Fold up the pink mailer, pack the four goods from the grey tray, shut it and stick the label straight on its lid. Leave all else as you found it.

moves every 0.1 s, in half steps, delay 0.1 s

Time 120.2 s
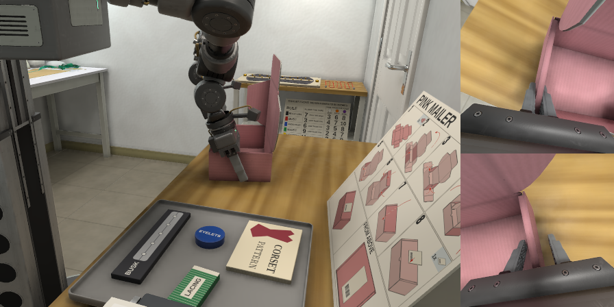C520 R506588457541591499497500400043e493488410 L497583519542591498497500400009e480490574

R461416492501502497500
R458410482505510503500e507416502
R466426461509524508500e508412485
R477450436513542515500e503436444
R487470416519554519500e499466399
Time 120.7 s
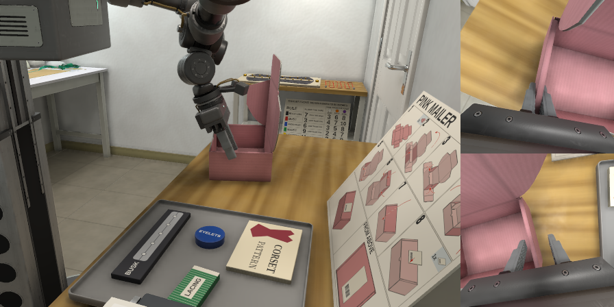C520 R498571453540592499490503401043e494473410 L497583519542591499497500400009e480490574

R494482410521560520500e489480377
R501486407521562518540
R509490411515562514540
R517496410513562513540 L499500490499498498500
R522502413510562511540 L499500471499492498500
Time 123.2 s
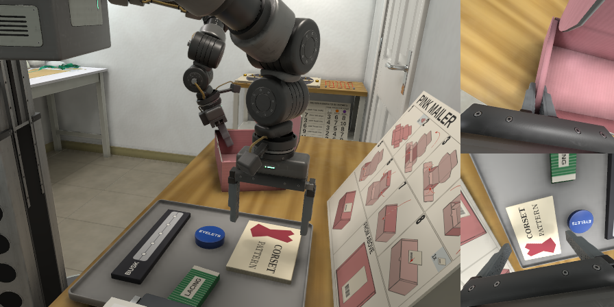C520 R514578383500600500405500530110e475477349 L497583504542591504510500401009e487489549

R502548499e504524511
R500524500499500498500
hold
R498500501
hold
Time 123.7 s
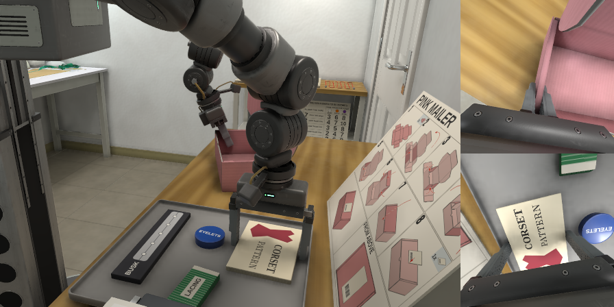C520 R514590383500600500404500529110e477483352 L497583504542591504511500401009e487489549

R500500500500500500497
hold
hold
R500500500500500500497
hold
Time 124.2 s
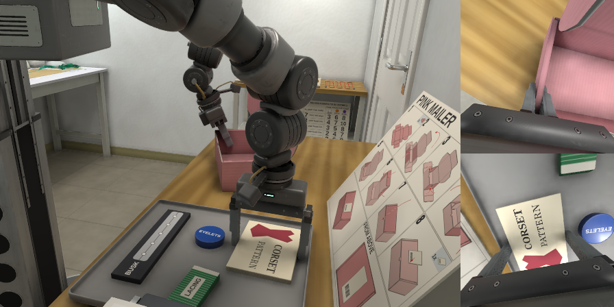C520 R514590383500600500404500529104e476483352 L497583504542591504511500401009e487489549

R500500500500500500497
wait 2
R500492500
R500454500
R500418500
R501426502
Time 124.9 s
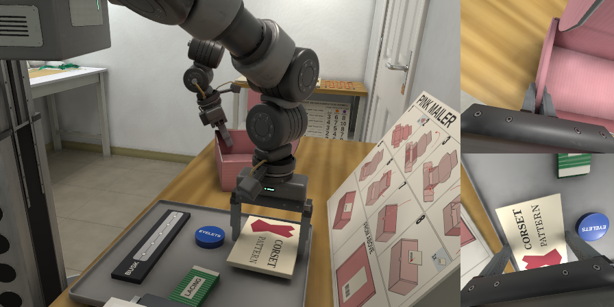C520 R514585383500600500404500529104e476482351 L497583504542591504510500401009e487489549

hold
R498496501
hold
hold
R498480547500480500500
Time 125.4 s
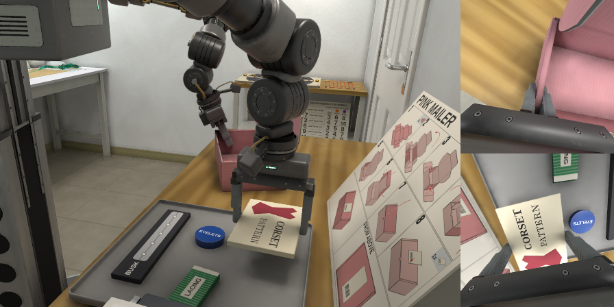C520 R514578383500600500404500529104e475476349 L497583504542591504510500401009e487489549

R499460593500462500500e538470551
R501450626500450500500
R499456626500452500500
R495466628500464500500
R493474626500476500500
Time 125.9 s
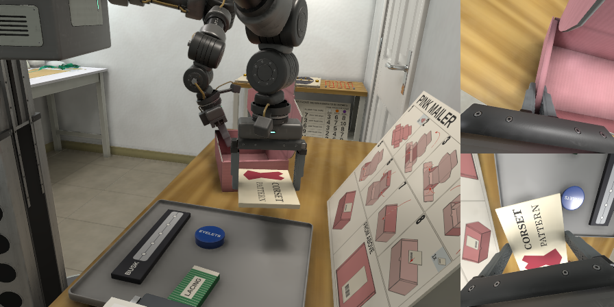C520 R514569407500600500400500497104e483471361 L497583504542591504511500401009e487489549

R492484629500488500500e541490600
R492492629
R490498631
R488500630
R487500628
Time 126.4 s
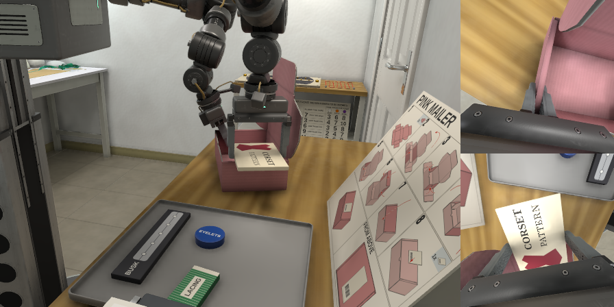C520 R512567439500600500401500490104e492470386 L497583504542591504511500401009e487489549

R489502628
R489508628e502510621
R489518621
R491544589
R495570550
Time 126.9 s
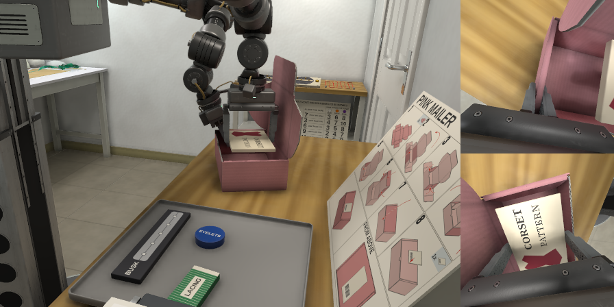C520 R509569471500600500401500490104e494474415 L497583504542591504511500401009e487488549

R501586515
R503588501
R501570497
R499546498500500500505
R500520500
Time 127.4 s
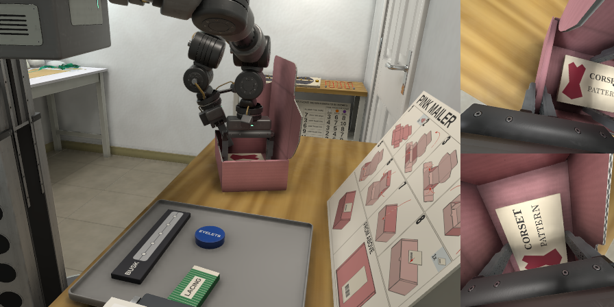C520 R509588474500600500401500490104e491488425 L497583504542591504511500401009e487489549

R497508499
hold
hold
hold
R500452500
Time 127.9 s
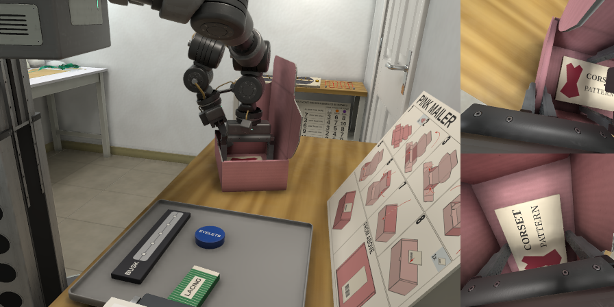C520 R509590474500600500401500490109e490490425 L497583504542591504511500401009e487489550

R500406500e515430480
R503380489e516410465
R500390468e514420453
R504426429500500500500e514444422
R508464390e506466391
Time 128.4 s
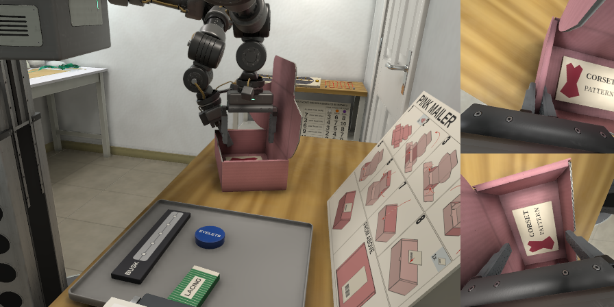C520 R509568471501600500401501489109e493476419 L497583504542591504511500401009e487489550

R511490366e503482375
R512496362
R510500362
R507498367500500500460
R496498367500500500460
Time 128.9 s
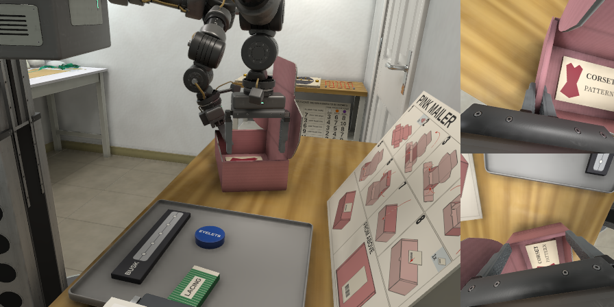C520 R511566438501600500401501490109e493470390 L497583504542591504511500401009e487489550

R479500370500502500460e461486387
R449504382498510501460e456494390
R422506397498520501473e449502397
R399508415501526502500e444506400
R387508425501528502500
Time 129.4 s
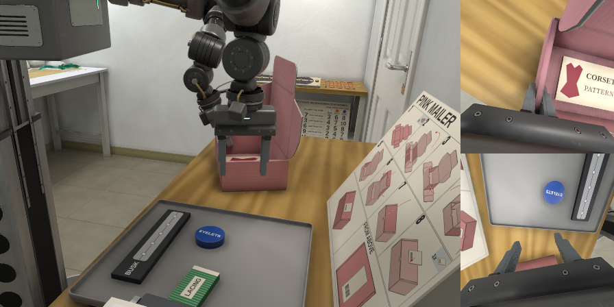C520 R501566409501600500400501498060e483469361 L497583504542591504511500401009e487489550

R383508431500526500500
R383510431498526501500
R383514431498526501500
R391520437501526502500
R425542457e449530453
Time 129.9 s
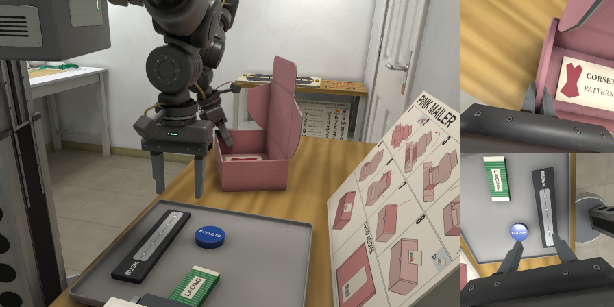C520 R472569391501600500402501521059e467472339 L497583504542591504511500401009e487489549

R466558480501506502500
R492546494
hold
hold
hold
